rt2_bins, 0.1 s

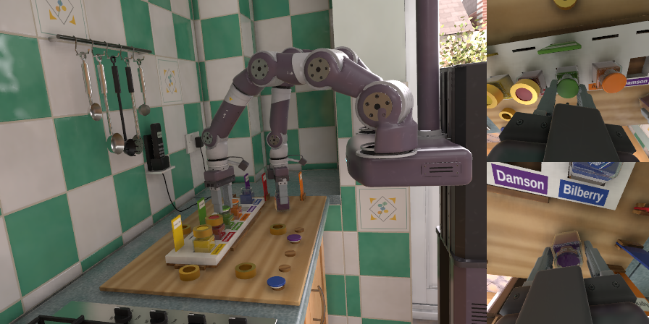R 399 -225 59, 0 0 -100, 36 -93 0, 62. L 535 29 110, 0 0 -100, -31 -95 0, 41. Base. Camera 122 1064 443, 30 -94 -18, -95 -29 -10

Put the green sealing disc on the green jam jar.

0 128 128 128 128 128 128 86 128 128 128 128 128 128 109 128 128 128
